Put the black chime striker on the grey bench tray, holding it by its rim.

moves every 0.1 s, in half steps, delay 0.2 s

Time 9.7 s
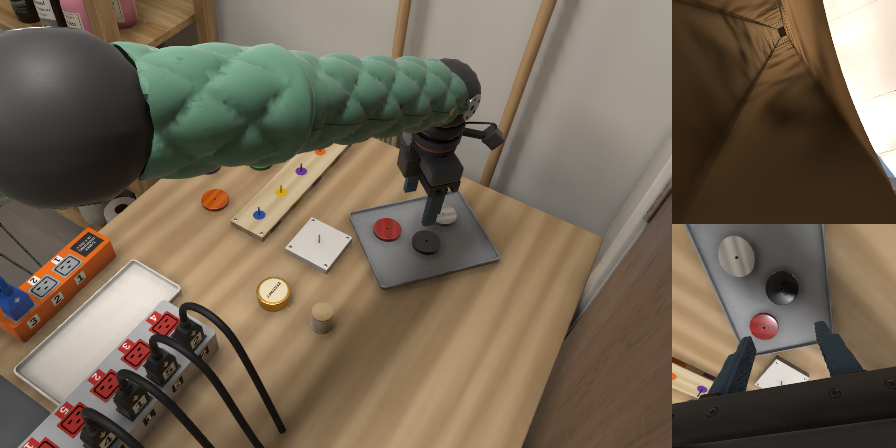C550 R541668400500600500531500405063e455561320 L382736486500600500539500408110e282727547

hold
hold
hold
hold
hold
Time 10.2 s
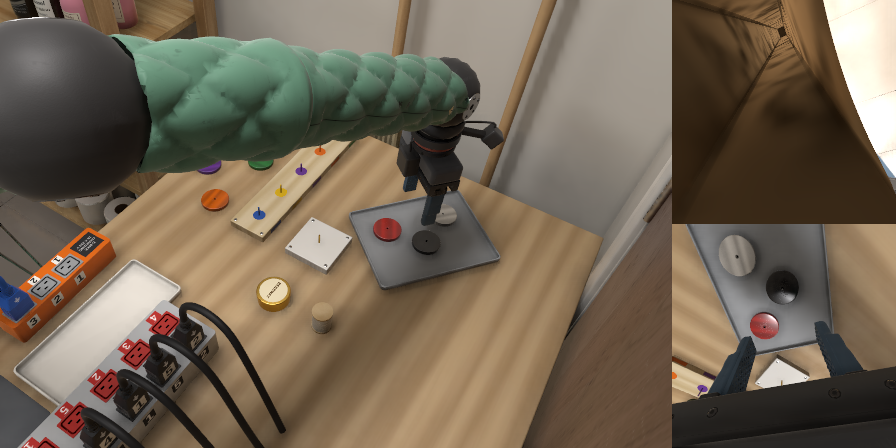C550 R540667400500600500531500405063e455560320 L382736486500600500539500408110e282727547

hold
hold
hold
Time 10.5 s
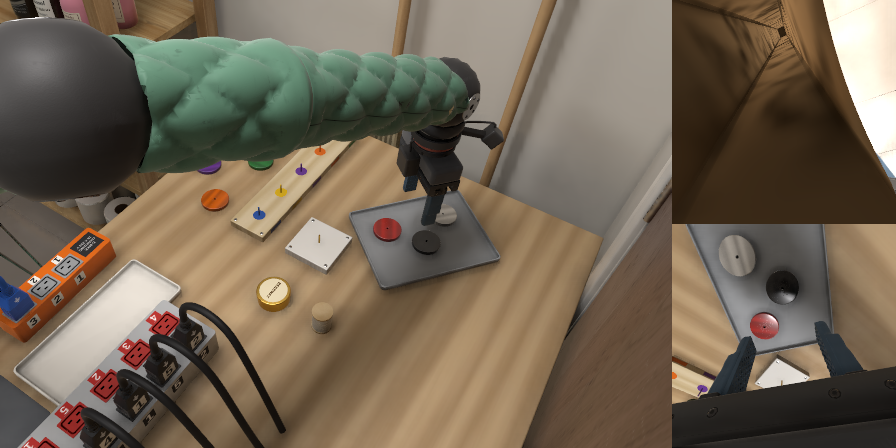C550 R540667400500600500531500405063e455560320 L382736486500600500539500408110e282727547

hold
hold
hold
hold
hold
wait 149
done
